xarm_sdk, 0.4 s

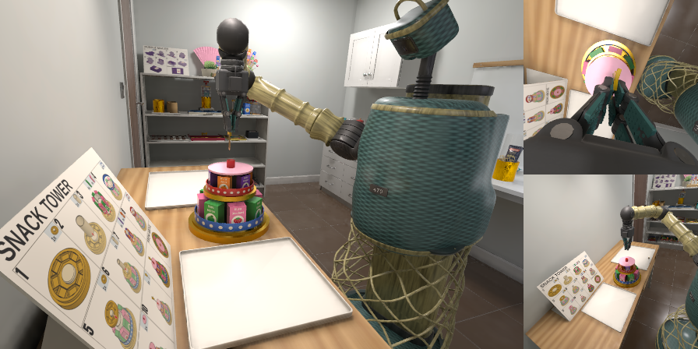R 588 -260 301, 0 -1 -100, -95 30 0, 6. Camera 1007 442 400, -58 -76 -29, -80 60 5
arm.set_servo_cartesian([588.1, -260.5, 301.4, 180.0, -0.7, -107.7])
arm.set_gripper_position(42)

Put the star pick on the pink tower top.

arm.set_servo_cartesian([606.6, -235.4, 302.5, 180.2, -0.4, -107.7])
arm.set_gripper_position(51)
